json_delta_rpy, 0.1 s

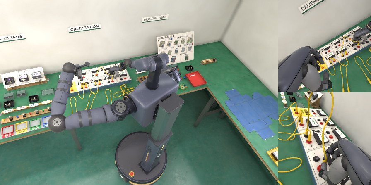R 557 -58 83, -10 33 -94, 91 42 5, 2, tips 17 34 107, 19 55 108, 6 45 62, -10 43 56, -22 42 51. L 470 244 372, -8 -19 -98, -92 38 0, 13, tips 18 -27 107, 17 -67 108, 6 -43 74, -10 -40 66, -22 -39 60. Base. Camera -406 582 1343, 43 -45 -78, -65 -76 8

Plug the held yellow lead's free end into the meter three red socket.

{"right": {"position": {"x": -0.6, "y": 0.0, "z": -1.3}, "grip": 0.00, "thumb": {"thumb_x": -0.5, "thumb_y": -4.5, "thumb_z": 3.0}, "index": {"index_x": -0.5, "index_y": 3.5, "index_z": 3.5}}}
